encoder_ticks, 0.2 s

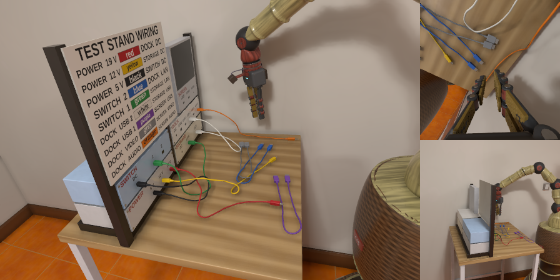R joints 38 12 28 84 -8 59 123, 462 -379 131, -13 -6 -99, 40 -92 0, 19. Torso joints 115. Base. Camera 515 573 549, 14 -87 -48, -99 -10 -10
2481,2185,2370,3005,1956,2723,3445,19,115,0,0,2048

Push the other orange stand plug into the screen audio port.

2498,2162,2385,3037,1965,2715,3550,19,115,0,0,2048
